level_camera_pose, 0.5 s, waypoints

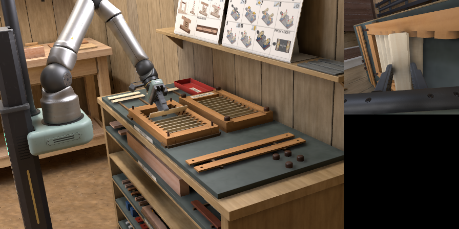R -74 563 1678, 33 64 -69, -27 77 58, 33. Base. Camera 640, -3 33 94, 100 8 0
R482641670533564431473577558033 B500500500

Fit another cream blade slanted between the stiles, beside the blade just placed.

R480644673533564431473576559000
